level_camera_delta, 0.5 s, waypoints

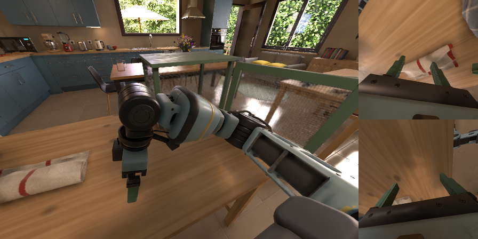R -126 309 180, -24 97 -8, 29 -1 -96, 107. L -493 276 91, 9 98 17, -91 1 42, 66. Base. Head -25 35. Camera 1214, 0 57 82, 100 0 0

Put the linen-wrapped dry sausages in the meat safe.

R414502502500500501503 L500500501500500500500 B500500500
